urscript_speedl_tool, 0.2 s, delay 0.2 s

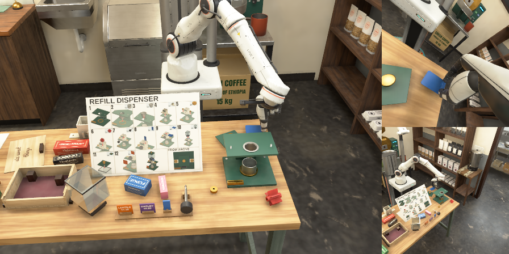R 284 902 1185, 8 100 1, 6 -1 100, 10, tips 21 44 176, 22 89 177, 9 64 89, -14 61 80, -31 59 73. Base. Camera 940, -2 61 80, 100 3 0

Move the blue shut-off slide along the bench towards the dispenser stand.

speedl(in_tool([0.000, 0.000, 0.000, 0.00, 0.00, 0.00]), a=5)
rq_move(255)
set_thumb([0.000, 0.000, 0.000])
set_index([0.000, 0.000, 0.000])
set_middle([0.000, 0.000, 0.000])
set_ring([0.000, 0.000, 0.000])
set_little([0.000, 0.000, 0.000])
set_base([0.000, 0.000, 0.00])
